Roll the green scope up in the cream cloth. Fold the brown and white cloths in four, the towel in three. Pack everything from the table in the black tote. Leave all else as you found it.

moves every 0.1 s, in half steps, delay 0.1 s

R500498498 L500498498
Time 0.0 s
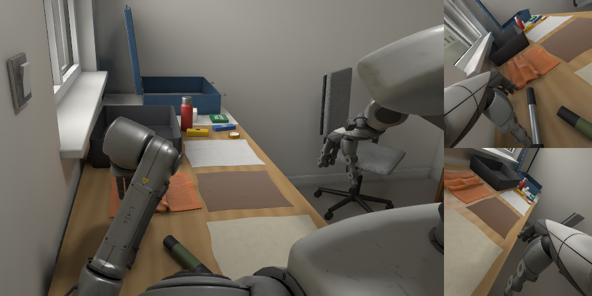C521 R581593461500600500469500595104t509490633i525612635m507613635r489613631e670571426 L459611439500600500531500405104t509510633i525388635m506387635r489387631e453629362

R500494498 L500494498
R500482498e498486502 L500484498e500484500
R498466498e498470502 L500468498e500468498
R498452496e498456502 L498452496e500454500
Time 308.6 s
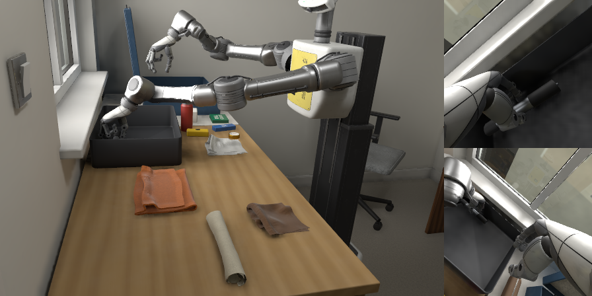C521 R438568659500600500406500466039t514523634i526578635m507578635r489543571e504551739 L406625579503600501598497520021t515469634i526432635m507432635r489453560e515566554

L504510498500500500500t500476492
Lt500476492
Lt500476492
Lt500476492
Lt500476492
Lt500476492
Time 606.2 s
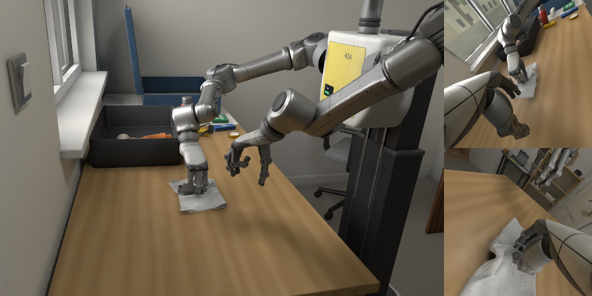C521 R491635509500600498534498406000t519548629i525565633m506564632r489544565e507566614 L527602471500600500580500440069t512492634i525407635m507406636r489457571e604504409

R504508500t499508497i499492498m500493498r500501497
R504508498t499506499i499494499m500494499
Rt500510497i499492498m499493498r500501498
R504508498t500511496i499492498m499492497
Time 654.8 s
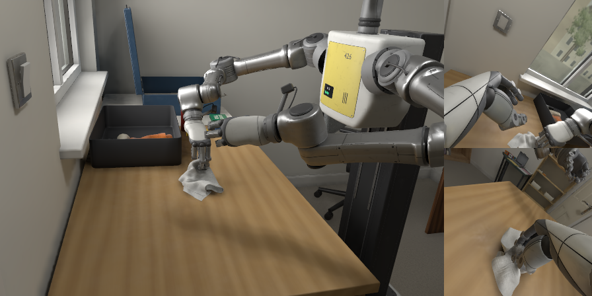C521 R492624532500600499532499405001t518546632i525564635m507562634r489547560e509562638 L507573472464541584592500540029t515472635i526427635m507427635r489457571e628545402

R502476500t502521491m499489495
R502462500500502500500t502521491
R500452500500504500500t502521491
R500444500500508500500t502521490
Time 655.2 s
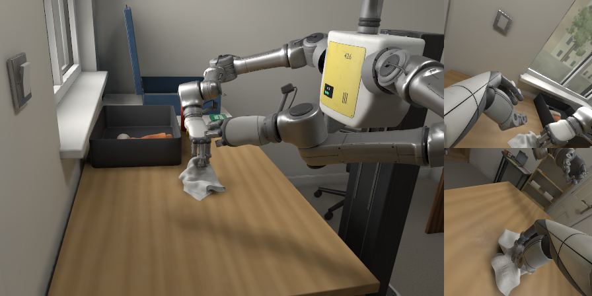C521 R493620532500600501531501405001t518545632i525564636m506562634r489547560e508559638 L507573472464541584592500540029t515472635i526427635m507427635r489457571e628545402

R500442498500510500500t502521490m500488494
R500442498500510500500t502521490
R500440496500512500500t502521490
R500440496500514500500t502521490
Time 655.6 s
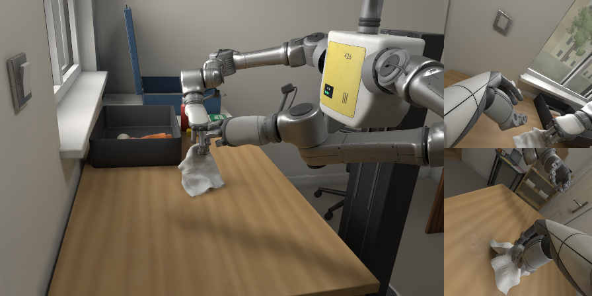C521 R492608531500600501525501403001t518545632i525564636m507562634r489547560e507554639 L507573472464541584592500540029t515472635i526427635m507427635r489457571e628545402

R499442494500518500500t502521490
R497444492500520500500t502521490
R497444490498522500500t502521490
R497446490498524500500t502521490e494470495
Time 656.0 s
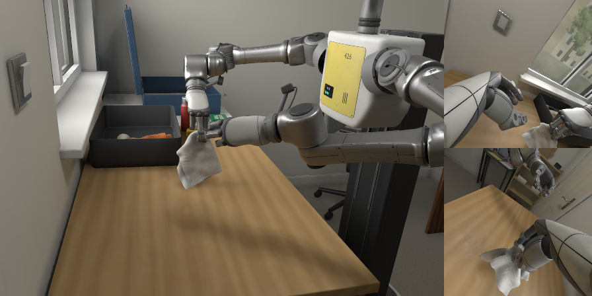C521 R492596530500600501513501401001t518545632i525564636m508562634r489547560e506548639 L507573472464541584592500540029t515472635i526427635m507427635r489457571e628545402

R497450492500524500500t502521490i497485494
R497452492500524500500t502521490
R497454490500524502500t502521490
R497454492500524502500t502521490
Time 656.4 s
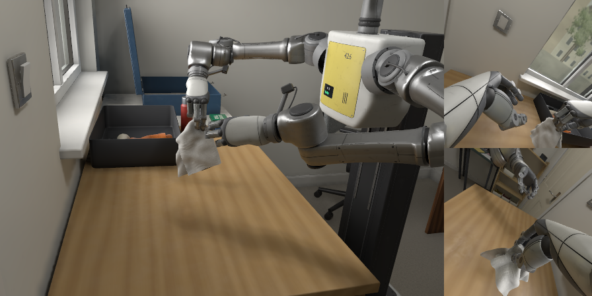C521 R491586527500600501496501400001t518545632i525564636m508562634r489547560e505542639 L507573472464541584592500540029t515472635i526427635m507427635r489457571e628545402

R499452492500524500500t502521490
R499452492500524500500t502521490
R497452492500524500500t502521490
R497452492500524502500t502521490
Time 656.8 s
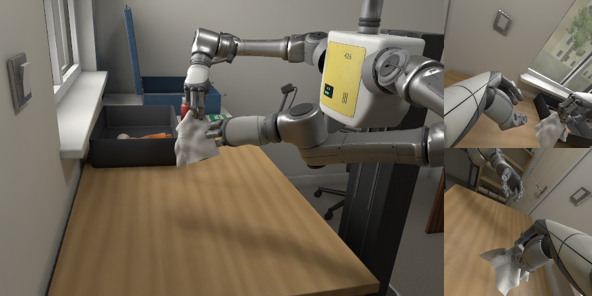C521 R490577525500600501478501402001t518545632i525564636m508562634r489547560e504537637 L507573472464541584592500540029t515472635i526427635m507427635r489457571e628545402

R497452494500524502500t502521490
R499454494500524500500t502521490
R499454494498524500500t502521490
R497456494500524500500t502521490
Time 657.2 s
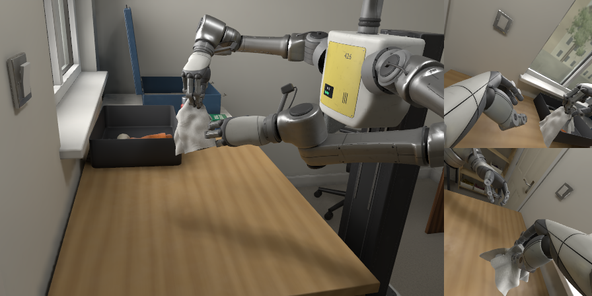C521 R489566522500600501460501408001t518545632i525564636m508562634r489547560e503531633 L507573472464541584592500540029t515472635i526427635m507427635r489457571e628545402

R497456494500524500500t502521490
R499458494500524502500t502521490
R499460494500524502500t502521490
R499460494500524500500t502521490
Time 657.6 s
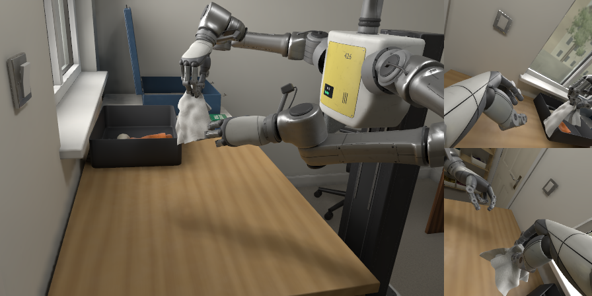C521 R488559521500600500446500416001t518545632i525564636m508562634r489547560e502527630 L507573472464541584592500540029t515472635i526427635m507427635r489457571e628545402

R497460494500522500500t502521490
R496464496500520500500t502521490
R498470498500518502500t502521490
R500478498500516502500t502521490
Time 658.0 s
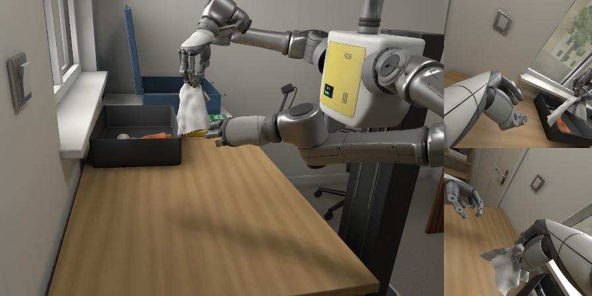C521 R487551519500600500433500425001t518545632i525564636m508562634r489547560e502521626 L507573472464541584592500540029t515472635i526427635m507427635r489457571e628545402

R500484500500512500500t502521490e501480488
R502490502t502521490e501490494
R502494502t502521490e500496496
Rt502521490
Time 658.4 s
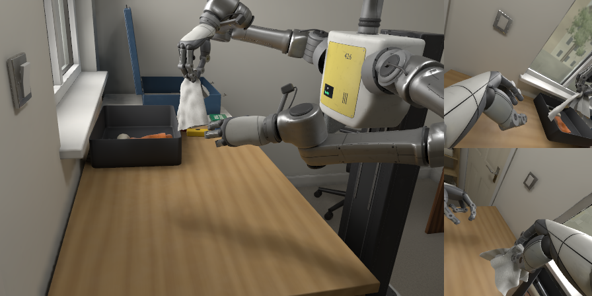C521 R487548518500600500427501431001t518545632i525564636m508562634r489547560e502518624 L507573472464541584592500540029t515472635i526427635m507427635r489457571e628545402

Rt502521490
Rt502521490
Rt502521490
Rt502521490
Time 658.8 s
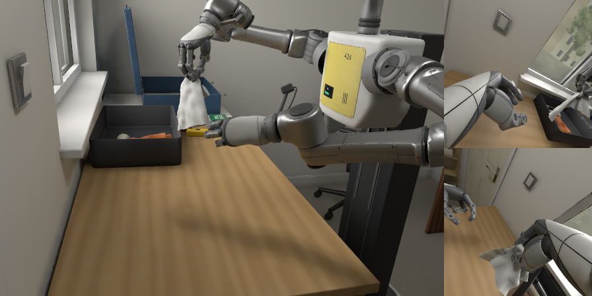C521 R487547518500600501427501431001t518545632i525564636m508562634r489547560e502518623 L507573472464541584592500540029t515472635i526427635m507427635r489457571e628545402

Rt502521490
Rt502521490
Rt502521490
Rt502521490
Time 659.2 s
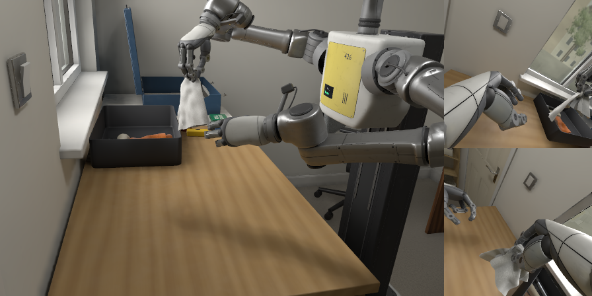C521 R487548518500600501427501431001t518545632i525564636m508562634r489547560e502518624 L507573472464541584592500540029t515472635i526427635m507427635r489457571e628545402

Rt502521490
Rt502521490
Rt502521490
Rt502521490 Lt500499500i500501500m500501500
R502498504500496500500t502521490 L500498504
R503496506500490500500t502521490 L497498506500504500500
R503492506500484500500t502521490 L493498505500506500500
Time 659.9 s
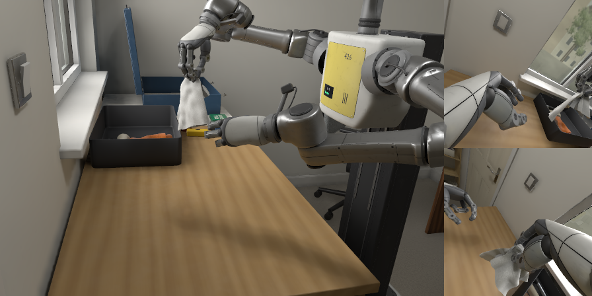C521 R487547518500600501429501430001t518545632i525564636m508562634r489547560e502518624 L507573473464541584592500540027t515471635i526428635m507428635r489457571e628545402

R505492509500478500500t502521490 L491500505500508502500
R505490509500474500500t502521490 L491500505500508502500
R507490509500472500500t502521490 L491500507502508500500
R507490509500472498500t502521490 L489498507502508500500
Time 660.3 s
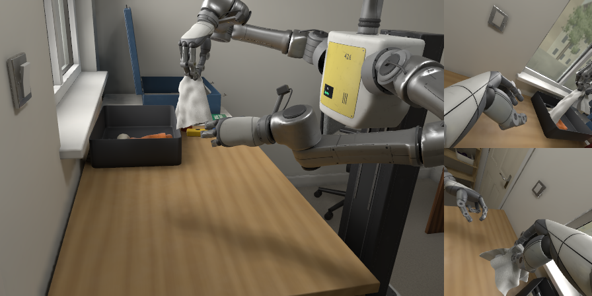C521 R487546520500600501441501419001t518545632i525564636m508562634r489547560e503518626 L505573473468540586594500534027t515471635i526428635m507428635r489457571e625544402

R507492509502472498500t502521490 L489500507500510500500
R505492509502472500500t502521490 L491500507500510500500t500501500m500499500
R505492509500474500500t502521490 L491500505500508500500
R507490509500474498500t502521490 L491500507500508500500
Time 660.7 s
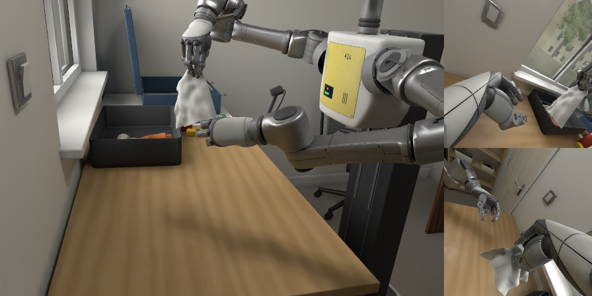C521 R488545521500600502461502408001t518546632i525564636m508562634r489547560e503519629 L503574474475539589596500527028t515471635i526428635m507427635r489457571e620542402

R507490509500472498500t502521490 L489498507500510502500
R507490509500472500500t502521490 L491500507502510500500i500499500
R507492509500472500500t502521490 L491500507502508500500
R509492509502472500500t502521490 L491498507500508500500
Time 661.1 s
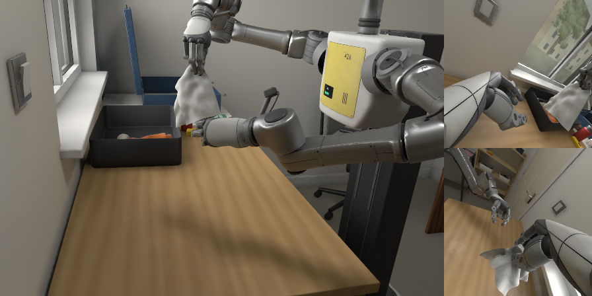C521 R489543522500600502477502403001t518546632i524564636m508562634r489547560e503519629 L501574475480538590598500521028t515472635i526427635m507427635r489457571e616541403

R509492509502472498500t502521490 L491498507500508500500
R507492509500472498500t502521490 L491498507500510500500
R507494509500472500500t502521490 L491500507500510500500e473506505
R507492509500472500500t502521490 L491498507500508500500e473508505
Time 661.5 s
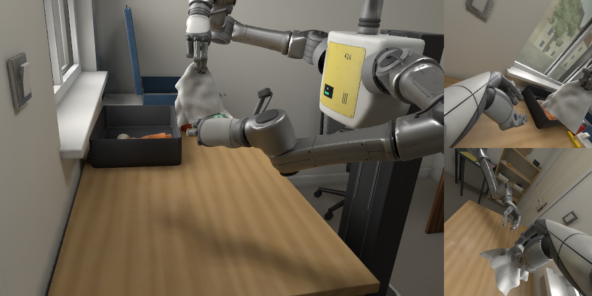C521 R490542523500600503498503400001t518546632i524564636m508562634r489547560e503520629 L499574477486538591599500515029t515472635i526427635m507427635r489457571e612540403

R507494509500472500500t502521490 L493500507502508500500e473504505
R507494511500472500500t502521490 L493498507502510500500e471500505
R507492511500472500500t502521490 L491496509500510500500e471498505
R509494509502472500500t502521491 L493498509500508500500e471500505
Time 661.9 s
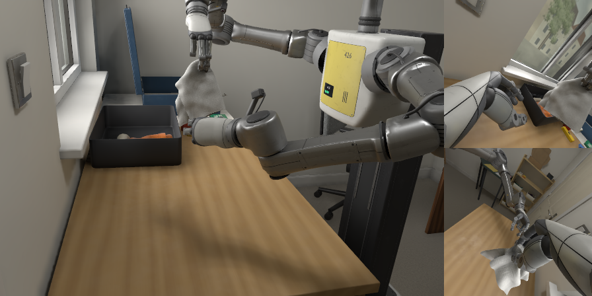C521 R492541525499600503518503402001t518546632i524564636m508562634r489547560e503520628 L497574478492537593600500508029t515472635i526427635m507427635r489457571e608541404

R509492507502472500500t502521491 L491496507500508502500
R509492509502472500500t502521490 L493496507500508502500
R509494509500472500500t502521490 L493498507500508500500
R509494509500472500500t502521490 L493498509502510500500
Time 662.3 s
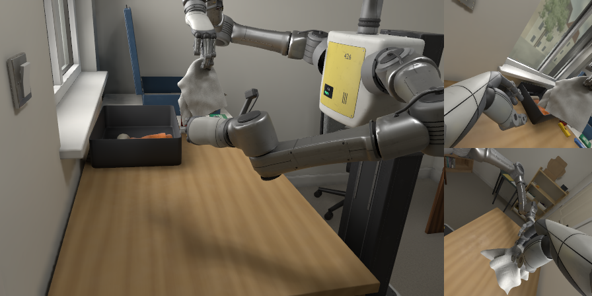C521 R493540526498600504537504407001t518546632i524564636m508562634r489547560e502521625 L495574479498537593600500502029t515472635i526427635m507427635r489457571e604540405

R509496511500472500500t502521490 L491496509502510500500
R509494511502472500500t502521490 L493496507500510500500
R509494509502474500500t502521490 L493496507500508500500
R511494507500474500500t502521490 L493496507500508500500
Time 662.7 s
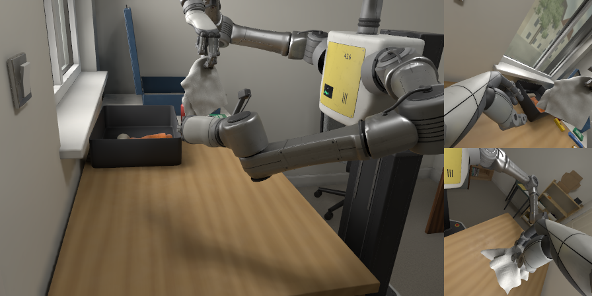C521 R494539528497600503555505417001t518546632i524564636m508562634r489547560e502522622 L494574480504536593600500495029t515472635i526427635m507427635r489457571e599540406

R511496509500472500500t502521490 L493496507500508500500
R509496511502472500500t502521490e498494478 L493496507500510500500
R509494509502472500500t502521490 L495498510502510500500
R511494509500472500500t502521490 L495496510502508500500
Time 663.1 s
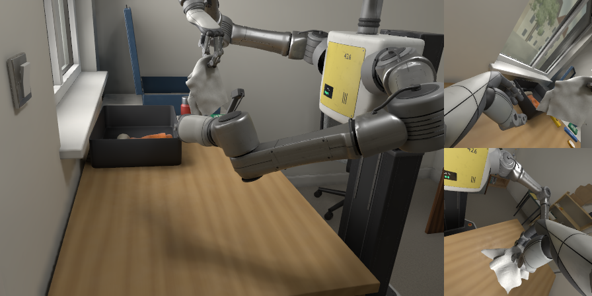C521 R496538529496600503570505429001t518546632i524564636m508562634r489547560e501521619 L492573481510535593599500489029t515472635i526427635m507427635r489457571e595540407

R511494509500472500500t502521490 L495496508500508500500
R509494509502474500500t502521490 L495496508500508500500
R509496509502478500500t502521490 L495496508500508500500
R507498507500482500500t502521490 L495496506500506500500
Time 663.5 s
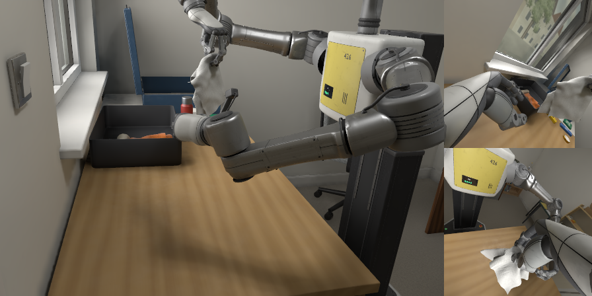C521 R498538530495600503583505444001t518546632i524564636m508562634r489547560e501521615 L491573482516534593599500483029t515472635i526427635m507427635r489457571e591540409

R505498507500488500500t502521490 L497496506500504500500
R506498505500494500500t502521490
Rt502521490
Rt502521490
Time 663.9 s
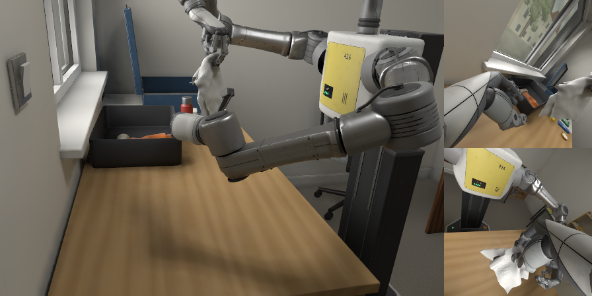C521 R498538531495600502587505450001t518546632i524564636m508562634r489547560e501521614 L490573483518534592598500480029t515472635i526427635m507427635r489457571e589540410

Rt502521490
Rt502521490
R500498504500498500500t502521490
Rt502521490
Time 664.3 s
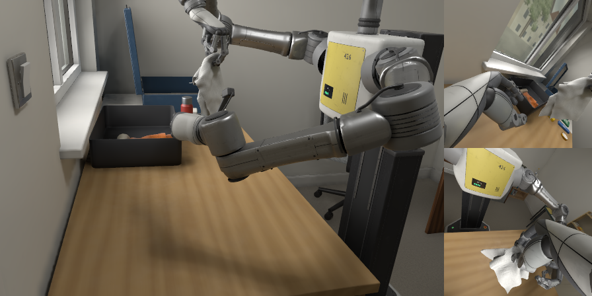C521 R498538531495600502587505450001t518546632i524564636m508562634r489547560e501521614 L491573483518534592598500481029t515472635i526427635m507427635r489457571e589540410

Rt502521490
R504498502t502521490
Rt502521490
Rt502521490
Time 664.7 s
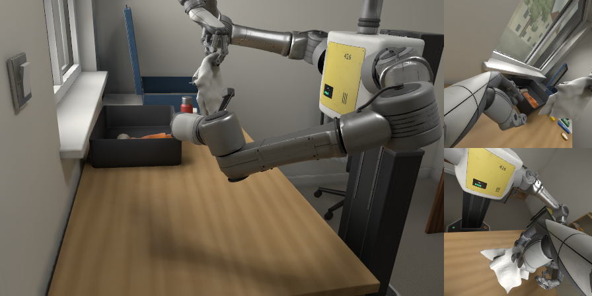C521 R498538531495600503587505451001t518546632i524564636m508562634r489547560e501521613 L491573483518534592598500481029t515472635i526427635m507427635r489457571e589540410

Rt502521490
Rt502521490
Rt502521490
Rt502521490
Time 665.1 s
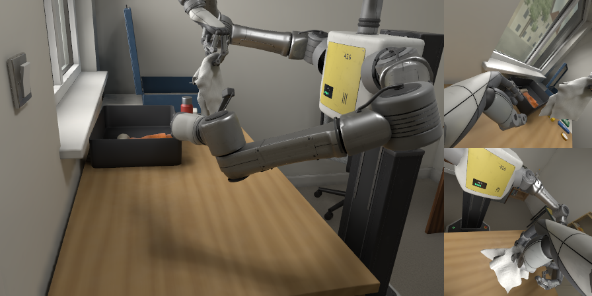C521 R498538531495600503587505451001t518546632i524564636m508562634r489547560e501521613 L491573483518534592598500481029t515472635i526427635m507427635r489457571e589540410

Rt502521490
Rt502521490
Rt502521490
Rt502521490
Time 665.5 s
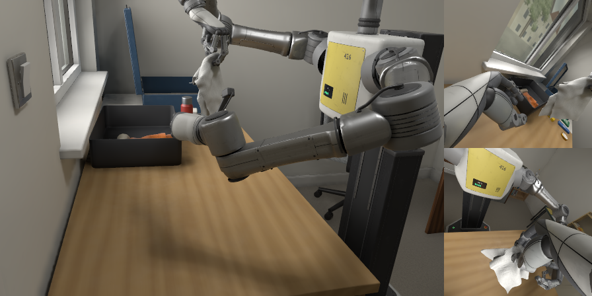C521 R498538531495600503587505451001t518546632i524564636m508562634r489547560e501521613 L491573483518534592598500481029t515472635i526427635m507427635r489457571e589540410

Rt502521490
Rt502521490 L501500506502502500500t500499500i500501500m500501500
Rt502521490 L499504512506504499500
Rt502521490 L496510520509506495500
Rt502521490 L491514525513506493500
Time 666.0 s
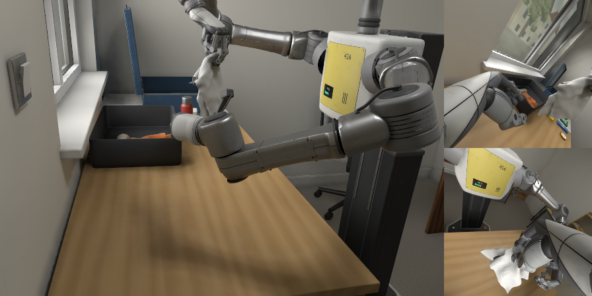C521 R498537531495600503587505451001t518546632i524564636m508562634r489547560e501521613 L490573483520533593598500479027t515471635i526427635m507427635r489457571e588542410

Rt502521490 L491516529515508491500
Rt502521490 L491516533517508490500
Rt502521490 L490516535517508490500
Rt502521490 L488514535517508490500
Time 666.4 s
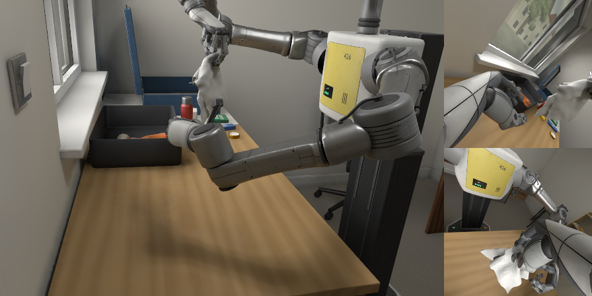C521 R498538531495600503587505451001t518546632i524564636m508562634r489547560e501521613 L488576489526521594596497474027t515471635i526428635m507428635r489457571e582547414

Rt502521490 L490512537517510488500t500501500
Rt502521490 L490510539515510487500
Rt502521490 L492508539515508487500t500500499
Rt502521490 L500506540515508487500t500499500
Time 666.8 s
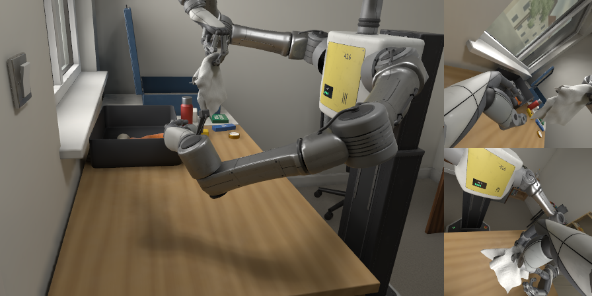C521 R498538531495600503587505451001t518546632i524564636m508562634r489547560e501521613 L486579496534507594594492467027t515471635i526428635m507428635r489457571e575554419

Rt502521490 L510506539513508487500
Rt502521490 L517504536509506489500
Rt502521490 L517502530507504493500
Rt502521490 L516500522505502494500
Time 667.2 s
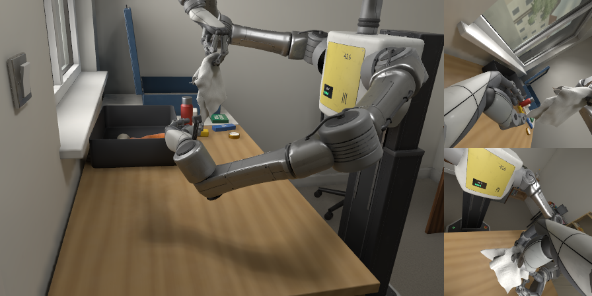C521 R498538531495600503587505451001t518546632i524564636m508562634r489547560e501521613 L487580503539495592591488461027t515471635i526428635m507428635r489457571e571558423

Rt502521490 L511500515504502496500
Rt502521490
Rt502521490
Rt502521490
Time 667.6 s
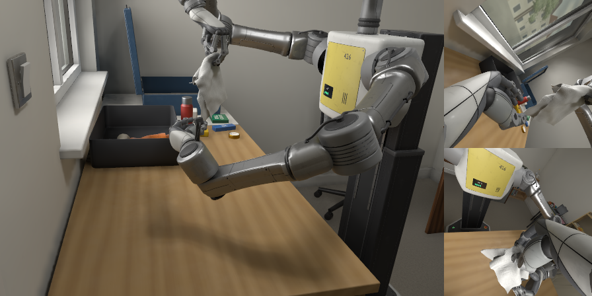C521 R498538531495600502587505451001t518546632i524564636m508562634r489547560e501521613 L489580506540491591590486459027t515470635i526428635m507428635r489457571e571559423

Rt502521490
Rt502521490
Rt502521490
Rt502521490 L504496504i500501500m500501500
Rt502521490 L503496508
Rt502521490 L505494513498500500500
Rt502521490 L504494517
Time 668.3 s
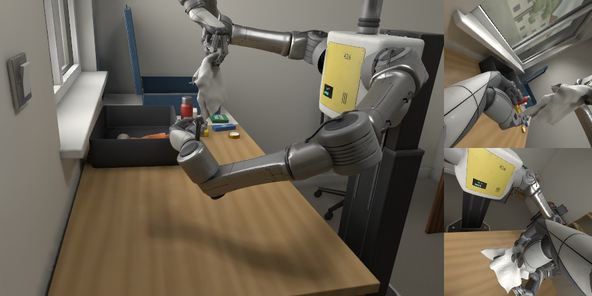C521 R498538531495600503587505451001t518546632i524564636m508562634r489547560e501521613 L489580507540491591590486459026t515471635i526428635m507428635r489457571e571559423

Rt502521490 L506494519
Rt502521490 L508494521
Rt502521490 L508492521
Rt502521490 L508494521
